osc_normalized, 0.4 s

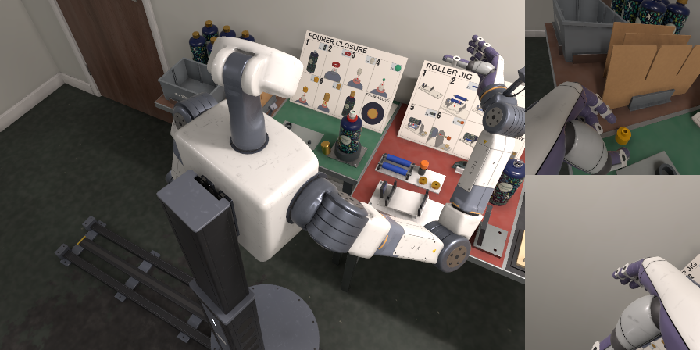R 614 -157 1393, 8 99 13, 100 -7 -5, 96, tips 15 -12 123, 21 106 124, 4 106 125, -13 107 122, -28 104 102. L 476 428 863, 72 14 -68, 18 -98 -1, 22, tips 15 -21 124, 15 -72 125, 6 -43 74, -10 -40 66, -21 -39 59. Base. Camera -311 -470 2012, 40 49 -78, 72 -69 -6

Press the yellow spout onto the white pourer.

[0.000, 0.000, 0.000, 0.000, 0.000, 0.000, -1.00, 0.000, 0.000, 0.000, 0.000, 0.000, 0.000, 0.000, 0.000, 0.000, 0.000, 0.000, 0.000, 0.000, 0.000, 0.000, 0.088, 0.095, -0.136, -0.013, -0.004, 0.000, 0.55, 0.000, 0.000, 0.000, 0.000, 0.000, 0.000, 0.000, 0.000, 0.000, 0.000, 0.000, 0.000, 0.000, 0.000, 0.000, 0.000, 0.000, 0.000]
